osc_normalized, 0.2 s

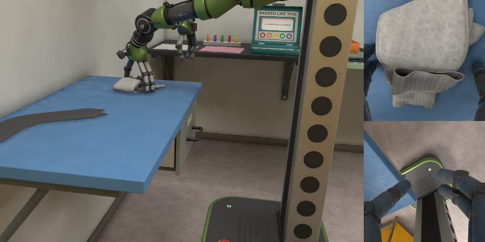R 376 -210 892, 0 0 -100, -41 -91 0, 34, tips 0 -26 146, 12 25 147, -12 26 147. L 506 44 818, 0 0 -100, 80 -60 0, 126, tips 0 72 146, 12 -71 147, -12 -71 147. Base. Camera 113 1319 1127, 17 -93 -32, -98 -18 3

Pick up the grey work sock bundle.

[0.000, 0.000, 0.000, 0.000, 0.000, 0.000, 0.46, 0.000, 0.000, 0.000, 0.000, 0.000, 0.000, 0.000, 0.000, 0.000, 0.000, 0.000, 0.000, 0.000, 0.000, 0.000, -0.65, 0.000, -0.034, 0.003, 0.000, 0.036, 0.003, 0.000, 0.034, 0.002, 0.000, 0.000, 0.000]
